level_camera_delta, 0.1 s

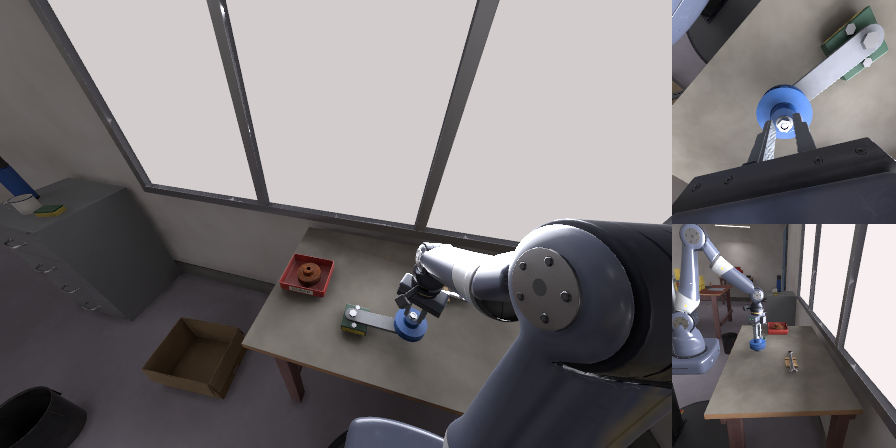R 217 587 332, 0 100 -1, -78 0 62, 27. Base. Camera 706, 0 62 78, 100 0 0

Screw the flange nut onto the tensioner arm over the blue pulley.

R500500500500447500500 B500500500
